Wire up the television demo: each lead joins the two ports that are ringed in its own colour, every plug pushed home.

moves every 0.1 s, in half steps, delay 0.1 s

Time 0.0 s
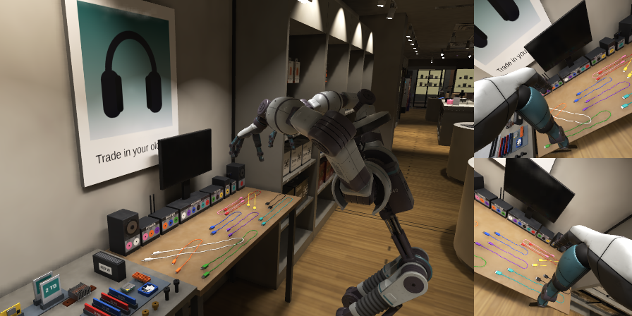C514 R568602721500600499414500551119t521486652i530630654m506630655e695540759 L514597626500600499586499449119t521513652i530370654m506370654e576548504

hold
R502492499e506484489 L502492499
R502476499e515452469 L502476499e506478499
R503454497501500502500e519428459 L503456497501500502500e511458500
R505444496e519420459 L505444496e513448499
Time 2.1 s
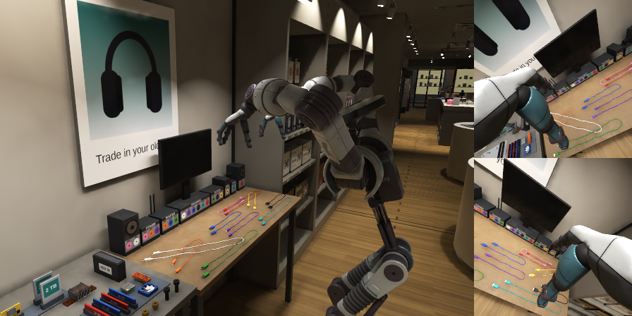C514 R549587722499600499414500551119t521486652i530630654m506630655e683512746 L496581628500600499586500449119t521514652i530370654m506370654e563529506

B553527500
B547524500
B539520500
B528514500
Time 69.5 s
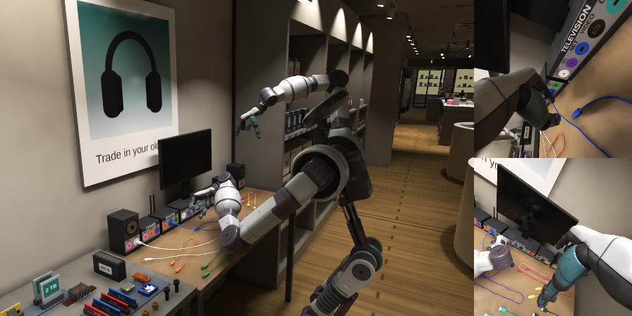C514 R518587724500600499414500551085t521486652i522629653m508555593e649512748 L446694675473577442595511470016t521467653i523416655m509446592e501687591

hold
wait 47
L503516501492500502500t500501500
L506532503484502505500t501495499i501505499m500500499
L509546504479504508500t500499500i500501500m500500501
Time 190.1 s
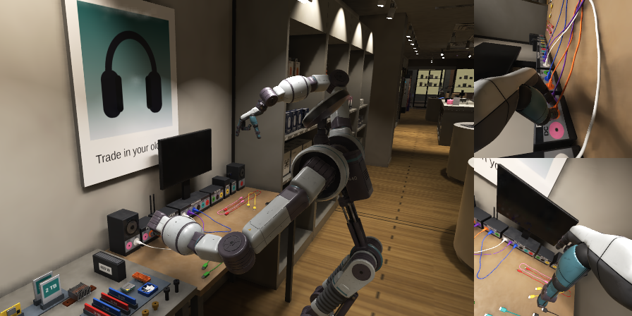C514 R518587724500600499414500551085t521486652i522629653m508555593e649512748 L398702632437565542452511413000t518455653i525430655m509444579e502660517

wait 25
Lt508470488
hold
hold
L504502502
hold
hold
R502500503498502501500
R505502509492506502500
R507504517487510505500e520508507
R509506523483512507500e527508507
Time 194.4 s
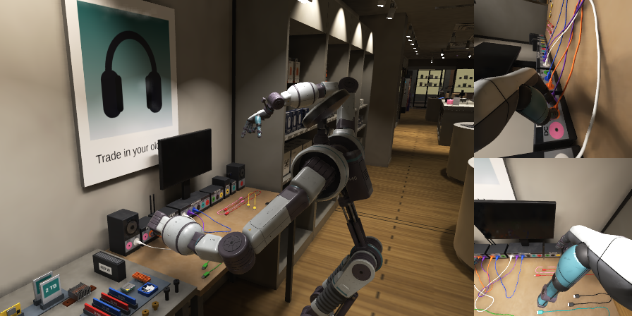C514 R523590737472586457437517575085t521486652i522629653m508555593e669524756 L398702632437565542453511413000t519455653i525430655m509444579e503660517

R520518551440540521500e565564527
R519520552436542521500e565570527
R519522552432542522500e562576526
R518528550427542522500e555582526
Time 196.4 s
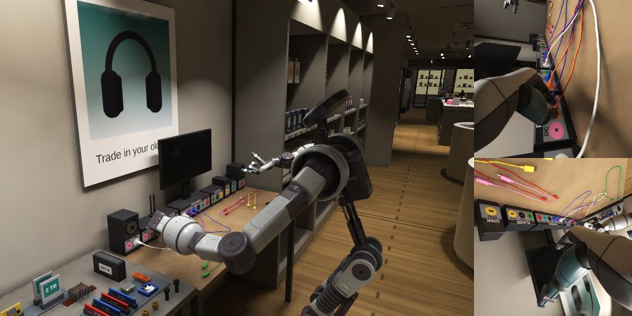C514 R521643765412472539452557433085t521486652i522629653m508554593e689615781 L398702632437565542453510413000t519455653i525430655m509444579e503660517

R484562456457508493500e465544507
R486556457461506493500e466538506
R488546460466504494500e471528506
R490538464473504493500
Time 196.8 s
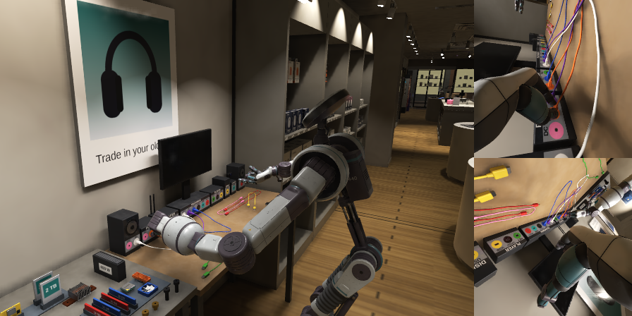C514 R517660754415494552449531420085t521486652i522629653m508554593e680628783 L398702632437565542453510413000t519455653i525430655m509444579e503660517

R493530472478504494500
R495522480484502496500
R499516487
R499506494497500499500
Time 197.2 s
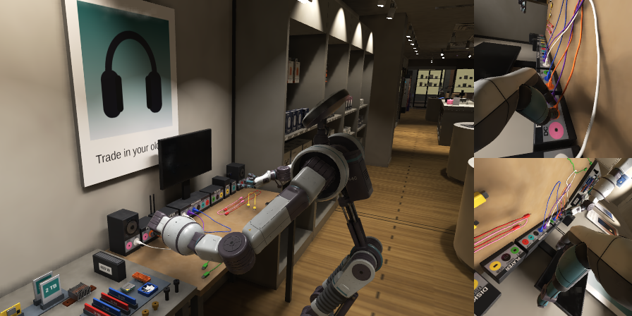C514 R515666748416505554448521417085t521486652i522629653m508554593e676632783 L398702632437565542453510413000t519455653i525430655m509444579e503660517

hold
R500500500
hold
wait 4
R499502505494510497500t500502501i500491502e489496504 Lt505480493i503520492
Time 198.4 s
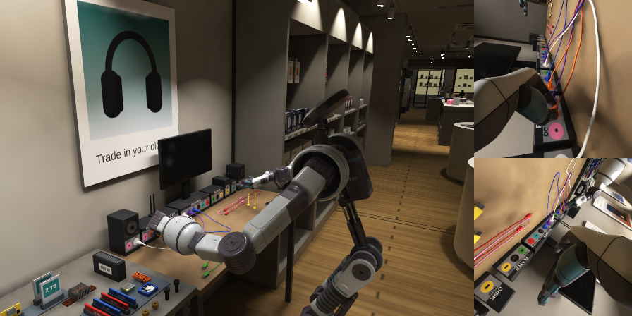C514 R515669751427514567435516425073t521492653i522615654m508554593e672634784 L399702632437565542453511413001t518457653i524429656m509444579e503660517

R492518526478546490500i500490500 L526464480495500503500t501500500i500499500
R492518526477548493500t500504498i500489500 L546448464491500505500t501503499i500497499
R493518527476548495500t500506499i500489500 L561440450487500505500t501507500i499493499m500499504e523420421
R491518528475548496500t500508499i500489500 L570438441483502507500t502509500i499490499m500502508e528400414
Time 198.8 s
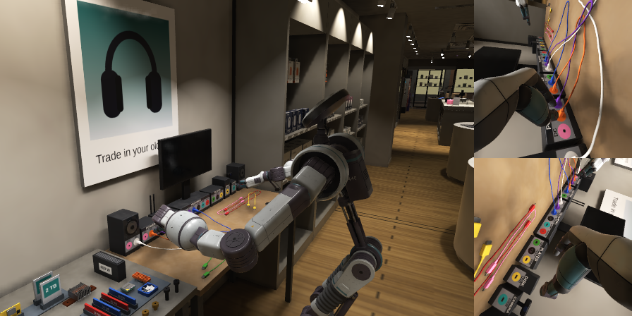C514 R514674758457532584413510452053t522504653i522600654m508554593e657646784 L407692625435566538453503412005t519460653i524426655m509444580e506649504

R489518529474548499500t499510500i500489500e429544490 L572440437483502510500t502508500i499490500m500504508e534386415
R489518532475548501500t500511500i501489500 L573444434483502510500t502505500i499494500m500502507e540376421
R489520532473548502500t500512500i501490500 L574444433482502508500m500498504
R490522531474546504500t500512500i500496500 L575446435482502508500m500498504
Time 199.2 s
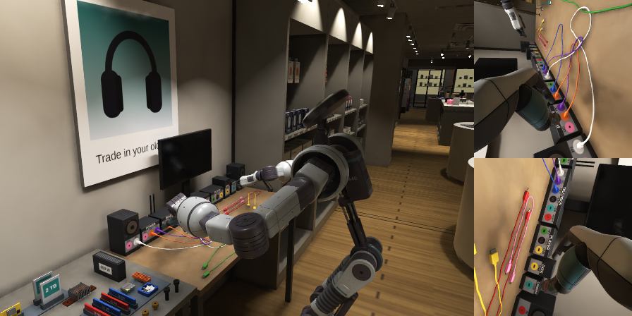C514 R513679765487549586402504483034t521516653i523587654m508554593e643655781 L423679611430565529453488413016t521467653i523417655m509446589e514622487

R491520533476546507500t500511500i500496500 L574448436480502509500m500500503
R492520535477544509500t500510500 L574448436480502509500m500500502
R492522535478544510500t500505500i500501500 L574450436480500509500m500500502e560334479
R492524537478546513500t501506499i501492499m500500499 L573450434480500509500
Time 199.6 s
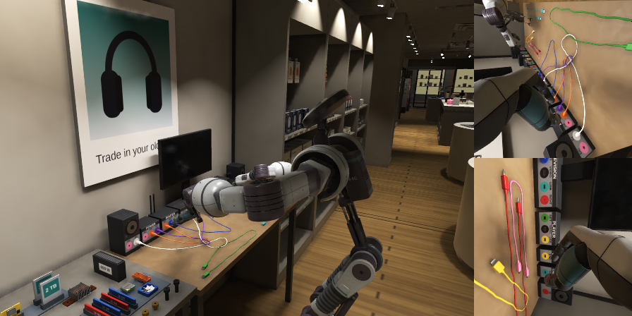C514 R513683770508562578401498511021t521527653i523584655m508554593e636661778 L436669598425563521454474415017t521468653i523416655m509445592e523595480

R492524537479546515500t500499500i500501500m500500499 L573450431480502509500
R494526534483540515500t500502500i500499500m500499500 L577452429479502508500
R497524530488534514500t500502500i500499500m500500501e480522486 L576452432478500510500
R498520524491528512500t501518496i502482495m500500498e485516490 L569456439480500509500
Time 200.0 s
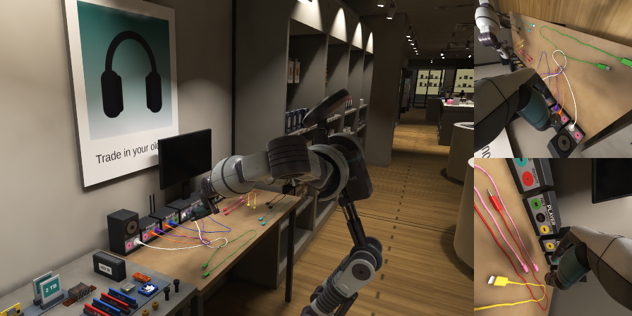C514 R512689777523574563409492542019t521529653i523583654m508554593e629668773 L452658583421560513456458421017t521468653i523416655m509445593e539562479

R498518520492522510500t500501500i500501500m500501500 L559464447483500507500
R497514511497512506500t500502500i500500501 L544470456487500505500
R497506502499504503500t499493502i498512503m500500501 L533478465490500503500
L518488480494500501500
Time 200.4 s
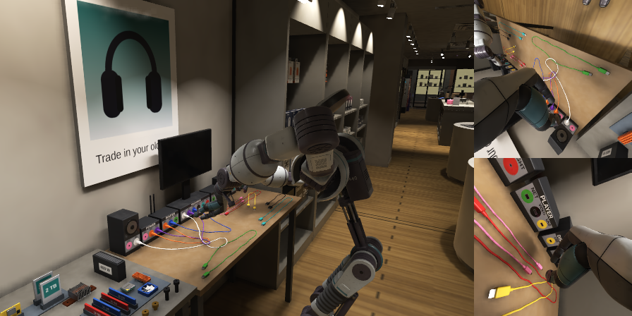C514 R512693780526579556417489554012t522535652i523580655m509555593e627671771 L465649572417556506459446426017t521468653i523416655m509445593e561542482

Ri499504500
hold
hold
hold
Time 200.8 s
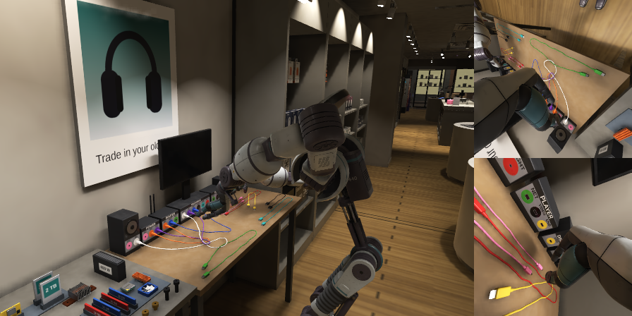C514 R512693780526578556416489554016t521533653i523583655m509555593e627671771 L466649571417556505459445427017t521468653i523416655m509445593e562541482

hold
L501500497
L501500497
hold
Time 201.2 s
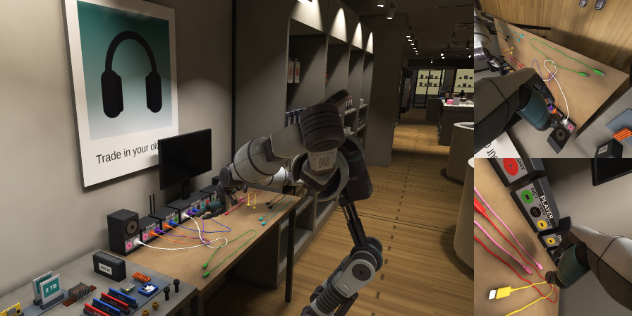C514 R512693780526578556416489554016t521533653i523583655m509555593e627671771 L466649571417556505459445427017t521468653i523416655m509445593e562541482

hold
R501516497507500496500t500503500i500498500
R500534493514500492500t500505499i500497499
R501548490519502489500t502517496i503484496m500500497 L500500500
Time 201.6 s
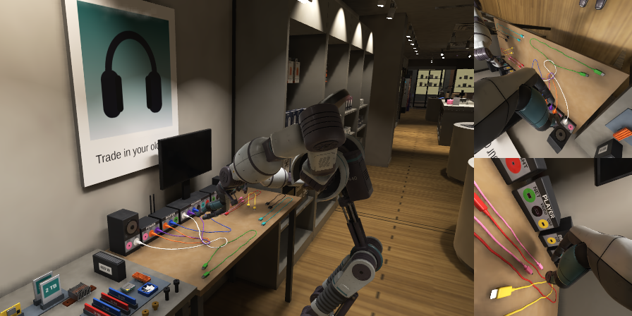C514 R512695780528576559416489554014t521534653i523582655m509555593e627671771 L466649571417556505459445427017t521468653i523416655m509445593e562541482

R498550489519502489500t500501500i500499500m500500501
R498552492514502492500t501507499i501494499m500500499
R501546497507500496500t501516495i502485495m500500497e497510490
R502540499t500499501i500501501m500500501e501506495
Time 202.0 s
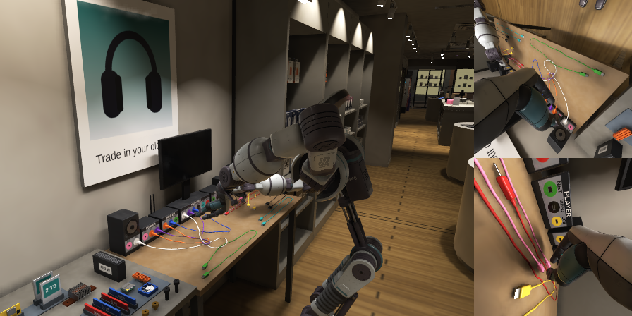C514 R512705778534567566416489554003t522542652i524575653m509554592e624675768 L466649570417556505459445427017t521468653i523416655m509445593e563541482

R500532500t499490502i498509502e502506496
R500526500500500500500i498513504m500500503
R501522502t501488503
R500516504t503493502
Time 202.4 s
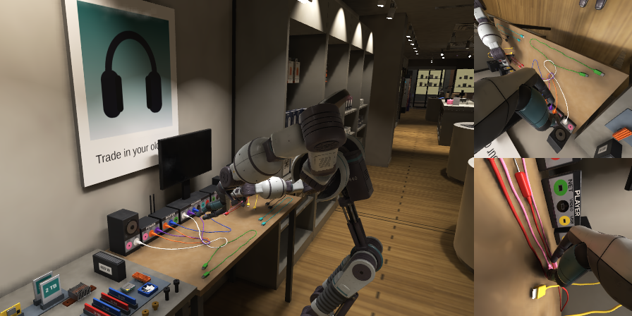C514 R512711778534566567416489553008t519538652i523579655m509554593e624677766 L466649570417556505459445427017t521468653i523416655m509445593e563541482

Rt504494502
Rt506494502i500501500
hold
Rt505499501i500498500
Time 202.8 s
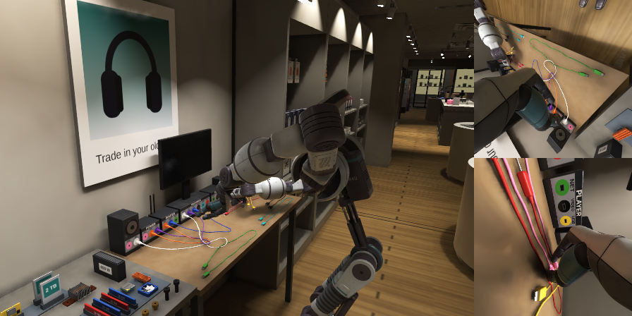C514 R512711778534566567416489553010t518537653i523580655m509554593e624677766 L466649570417556505459445427017t521468653i523416655m509445593e562541482

Rt504504501i500495500
hold
Rt504505500i501494500
Rt505506500i501494500
Rt505507500i501494500
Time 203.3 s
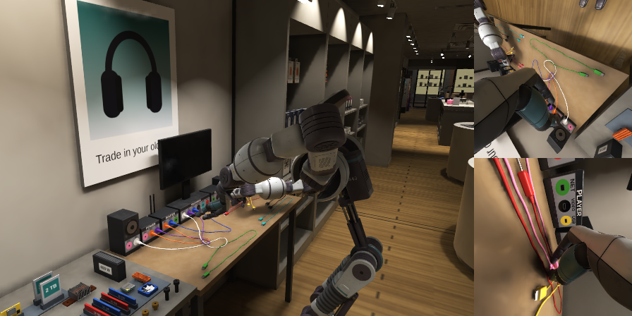C514 R512711778534566567416489553005t517539653i524576655m509554593e624677766 L466649570417556505459445427017t521468653i523416655m509445593e563541482

Rt504506500i501493500
Rt504503499i501495498
Rt505509497i502489496m500500497
Rt505515495i503483494m500499496
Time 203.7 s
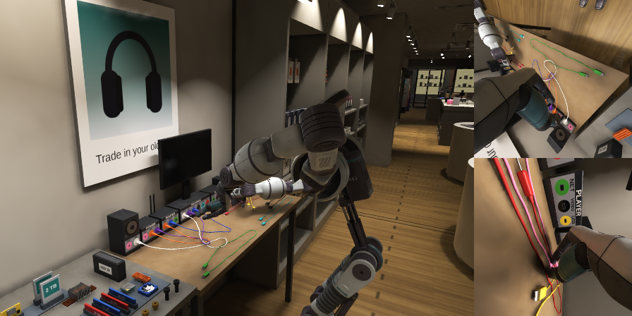C514 R512711778534566567416488553001t517542654i524573656m509554593e624677766 L466649570417556505459445427017t521468653i523416655m509445593e563541482

Rt505517495i503481494
Rt504515495m500500496
Rm500500496
Rt504515495i503481493m500500496
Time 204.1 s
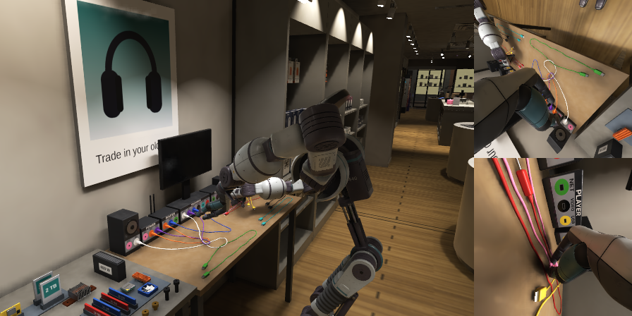C514 R512711778533566567416488553000t519545653i524572656m509554589e624677766 L466649570417556505459445427017t521468653i523416655m509445593e563541482

Rm500500496
R503506501
R503492501m500500496
R503474501
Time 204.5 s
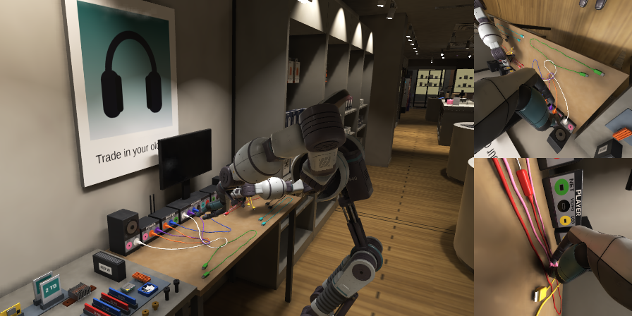C514 R512711778533566567416488553000t519545652i524572655m509554584e624677766 L466649570417556505459445427017t521468653i523416655m509445593e563541482

R500460500t502513496i503485495m500500496
R500460500t501509498i502490497m500501497
R500476500t500507498i501492497
Rm500502499
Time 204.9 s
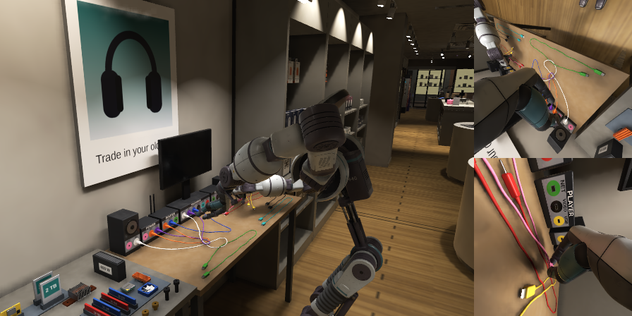C514 R512704778533566567416489553000t520543653i525571655m509555579e624675768 L466648571417556505459445427017t521468653i523416655m509445593e563541482

Ri501492498
R500500500 L500500500
R499496498
R494482490500498500500
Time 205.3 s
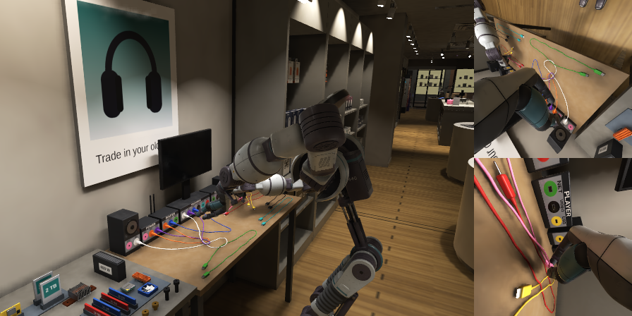C514 R512703778534566567416489553000t520543653i524571655m509556578e623675768 L466648571417556505459445427017t521468653i523416655m509445593e563541482

R486466476500496500500e480490502
R468460454500490500500e464492498
R453462432500486500500e449500488
R442472413502482499500e437508476
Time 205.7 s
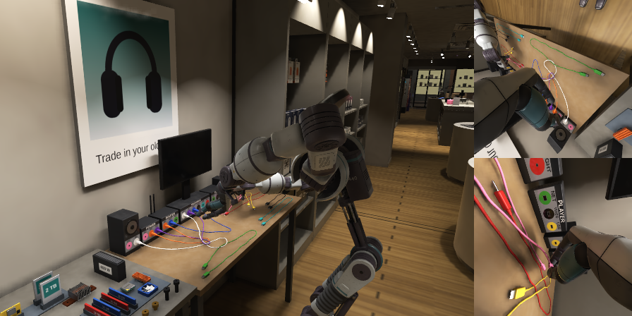C514 R509697773531566568414489550000t520543653i524571655m509556578e619674768 L466648571417555505459445427017t521468653i523416655m509445593e563541482

R435476406502480499500e432510470
R433484402500480500500e430510467
R433488402500480500500e430510464
R433492402500478500500e431508462
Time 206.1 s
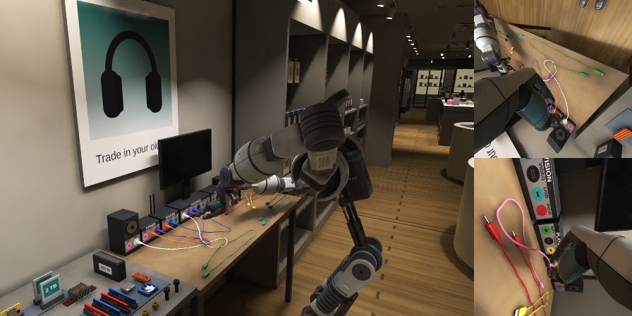C514 R495692754521566572408489537000t519543653i525571655m509556578e605676762 L466649570417556505459445427017t521468653i523416655m509445593e563541482

R432496401500478500500e435508460
R432496401500478500500e435506457
R432498401498478501500t500509498e437506456
R433498402498478501500t500510497i502490496e439504455
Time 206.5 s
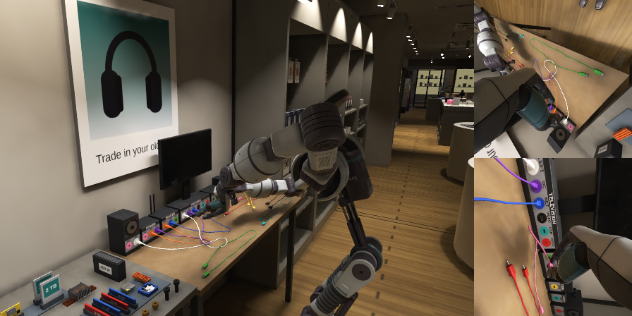C514 R478691730508565575403489520000t519543653i525571655m509556578e587677750 L466648570417556505459445427017t521468653i523416655m509445593e563541482

R433500402500478500500t500512497i502489496e439502452
R434498404500478500500t501514496i502487496e441498451
R435500401498478501500t501515495i502486495e443498450
R435498401499478503500t501517495i502484495e445496449
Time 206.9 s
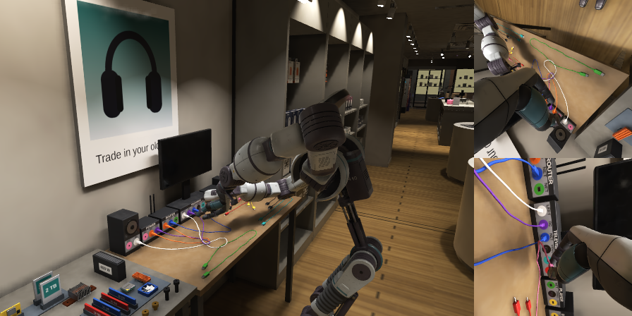C514 R463691709497565576401490505000t519544653i525570655m509556578e573677740 L466648570417556505459445427017t521468653i523416655m509445593e563541482

R435502401501478502500i502484494e448496447
R435500401500478500500t502517495e450492446
R437500400498476501500e450490446
R439500399498476501500e453490447
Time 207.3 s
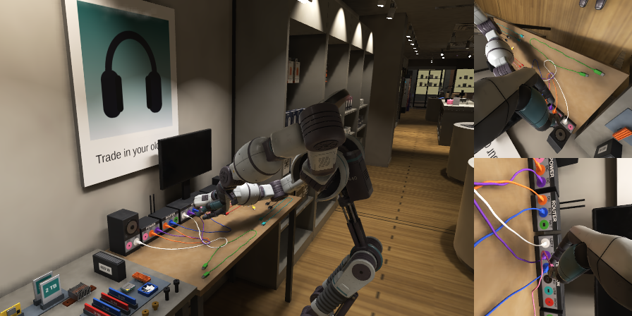C514 R450691690487565575401490491000t518544653i524570655m509556578e564676730 L466648570417556505459445427017t521468653i523416655m509445593e563541482

R439502399498476501500e455490443
R439500399498476501500e457486442
R440500398498478501500e458484441
R442502397498476501500e449458456
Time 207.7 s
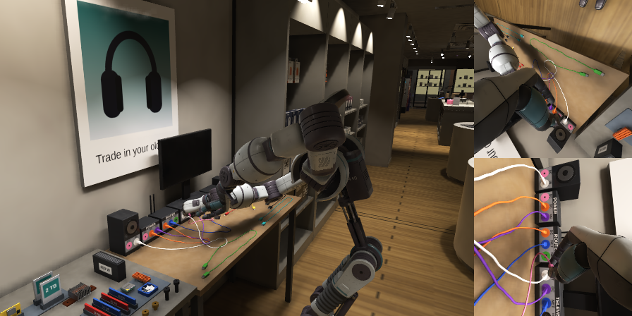C514 R434691666473565571404489473000t518544653i524570655m509556578e551672714 L466648570417556505459445427017t521468653i523416655m509445593e562541482

R443502394498476501500e432416475
R444502396498476501500e425388479
R447504397497476499500e433400465
R447504397497474499500e453438444
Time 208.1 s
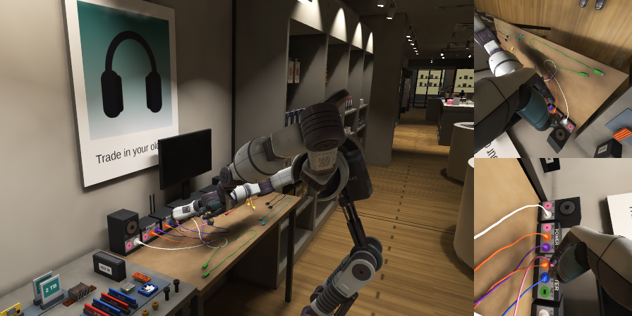C514 R422691643461565566410489458000t518544653i524570655m509556578e536653706 L466648570417556505459445427017t521468653i523416655m509445593e563541482

R447506397497474499500e469472432
R443506399497470499500e476484431
R441514407497464499500e481488439
R442522437498458501500e489490469
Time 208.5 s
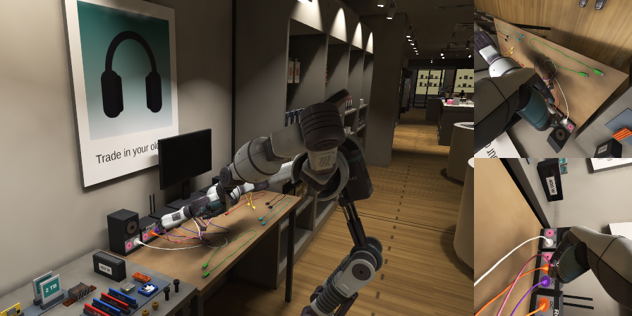C514 R411692623452565558418490444000t518544653i524570655m509556578e531648694 L466649570417556505459445427017t521468653i523416655m509445593e562541482

R447530473498454501500e500502500
R464536518498458501500e511510538
R482534548496466500500
R491526556496476500500
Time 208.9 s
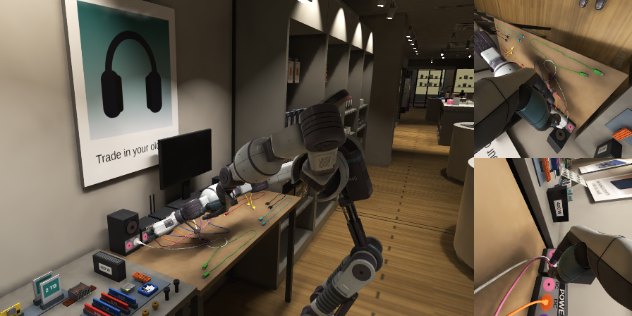C514 R399698614437565542438490422000t518544653i524570655m509556578e530648692 L466649570417556505459445427017t521468653i523416655m509445593e563541482

R499520545497484499500
R501512525t503515495i502487495
Rt503513496i502488496
Rt502508498i501493498
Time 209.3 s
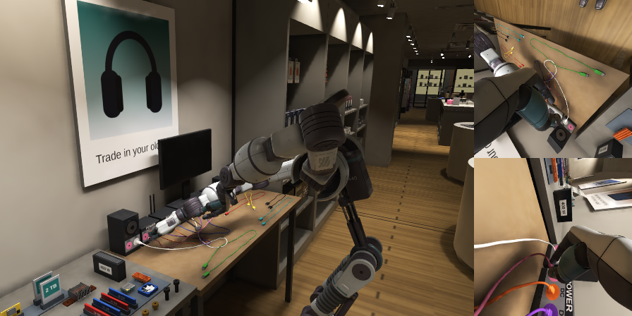C514 R398702623432566533448489415000t518544653i524570655m509556578e532647701 L466648571417556505459445427017t521468653i523416655m509445593e563541482

R499500503500500500500
hold
Rt502509497
R498496501500502500500t502510497i502491497
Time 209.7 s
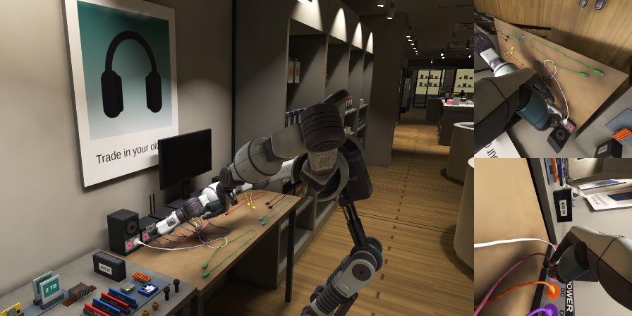C514 R398702623432566533449489415000t518543653i524571655m509556578e532647701 L466648570417556505459445427017t521468653i523416655m509445593e563541482

R497494502501506502500
R497494502501508502500
R497496502501508502500
R497496502
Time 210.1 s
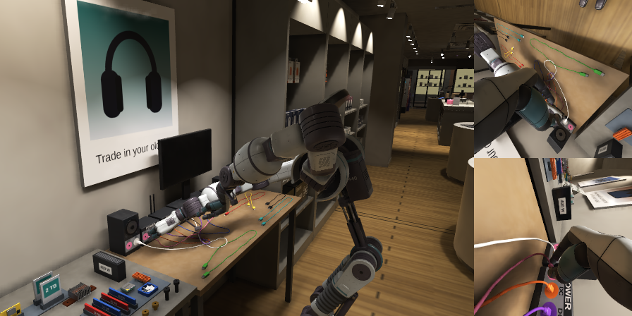C514 R398701624433565536445489417000t518544653i525571655m509556578e532648700 L466648570417556505459445427017t521468653i523416655m509445593e563541482

R497500502500502500500
R498500504
R499500503
R498500501
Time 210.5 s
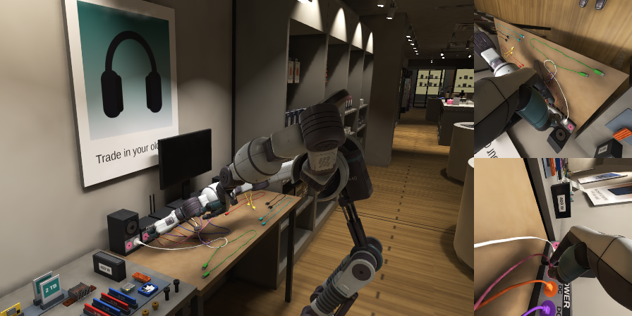C514 R397700624433565537444489418000t518544653i525571655m509556578e532648700 L466648570417556505459445427017t521468653i523416655m509445593e563541482

R496500500
R497500502
R499500503
R498500501
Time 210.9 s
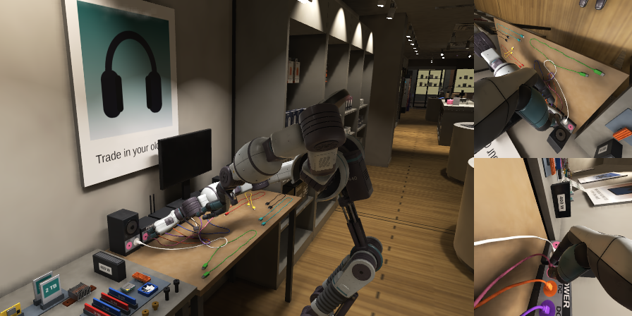C514 R396700625433565537444489418000t518544653i525571655m509556578e532648700 L466648570417556505459445427017t521468653i523416655m509445593e563541482

R496500500
R497500502
R499500503
R498500501
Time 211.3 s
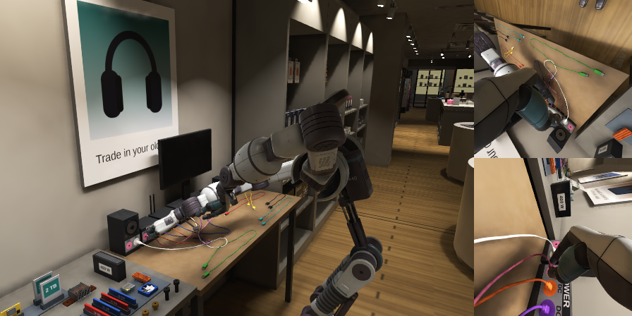C514 R396700625433565537444489418000t518544653i525571655m509556578e532648699 L466648570417556505459445427017t521468653i523416655m509445593e563541482

R496500498
R496500500
R498500504
R498500504
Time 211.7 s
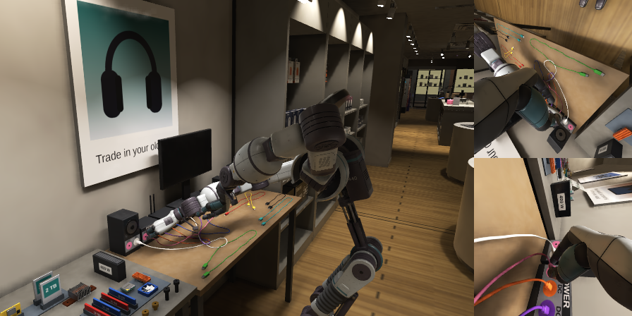C514 R395700625433565537444489418000t519544653i525571655m509556578e532648699 L466648570417556505459445427017t521468653i523416655m509445593e563541482

R495500503t502512496i501489496
Rt502514496i501487496
R497502506t503516495i502486495
R494502506t503518494i503484494
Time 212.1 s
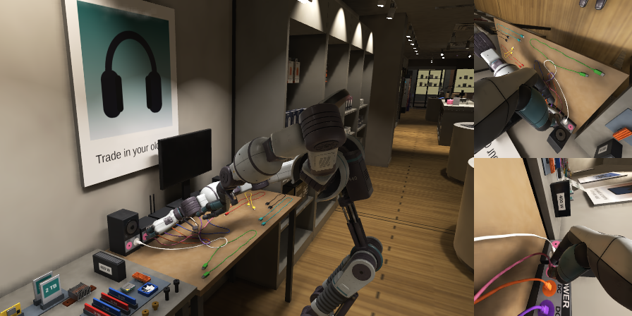C514 R395700625433565537444489418000t519544653i524570655m509556578e532647699 L466648570417556505459445427017t521468653i523416655m509445593e563541482

R493502504t503520493i503482493
R491502505t503521493i503481493
R491502508
R492502510500498500500t502520493
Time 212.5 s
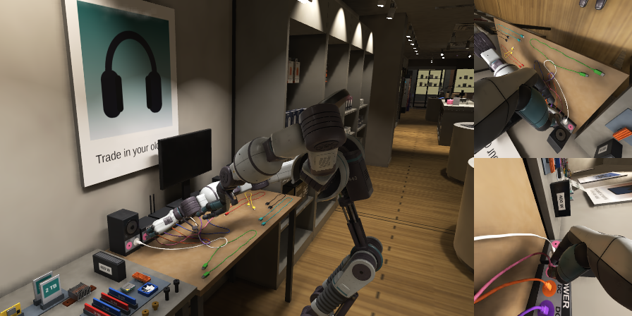C514 R395700625433565536444489418000t519544653i526570655m509556578e532647698 L466648570417556505459445427017t521468653i523416655m509445593e563541482

R492502510
hold
R500502500
hold
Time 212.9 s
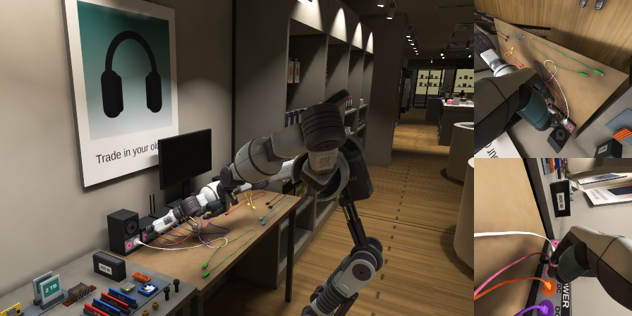C514 R394700626433565536445489417000t519544653i526570655m509556578e532647699 L466648570417555505459445427017t521468653i523416655m509445593e563541482

hold
R498500501
hold
hold
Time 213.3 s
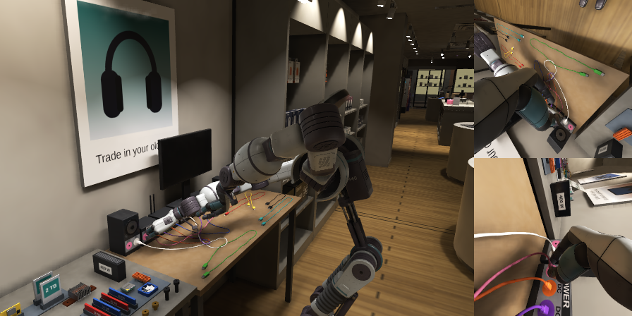C514 R395700626433565536445489417000t519544653i526570655m509556578e532647699 L466648571417556505459445427017t521468653i523416655m509445593e563541482

R497502502500502500500t505528490i503475489
R493504504501504502500t505530488i503473487
R490504506i504472487
R487504510502498499500
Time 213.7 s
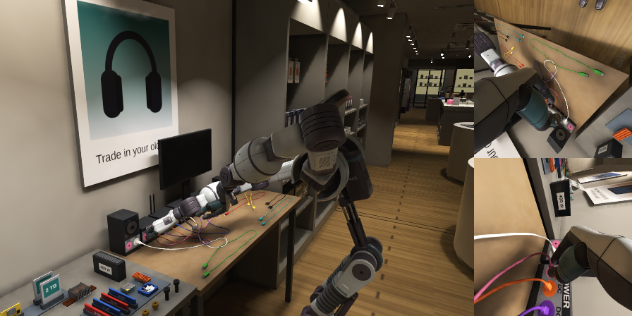C514 R394700625433565537444488418000t519544653i524569655m509556578e532648698 L466648570417556505459445427017t521468653i523416655m509445593e563541482

R486504513
R483506515500496500500
R481508516
R480506517501498502500t504529488i502472486
